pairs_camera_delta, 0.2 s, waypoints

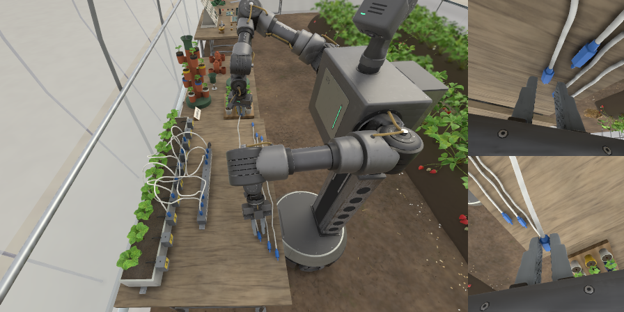R 39 -223 1107, 9 52 85, -95 -20 22, 12. L 101 304 861, 13 96 23, 99 -15 7, 23. Base. Camera 884, -4 -66 -75

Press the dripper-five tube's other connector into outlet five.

R: position x=+1 y=+1 z=+0 grip=-12 | L: position x=+0 y=+11 z=+14 rotation rx=+0.2 ry=-0.5 rz=-0.2 | base forward=+0 left=+0 turn_left=+0.0
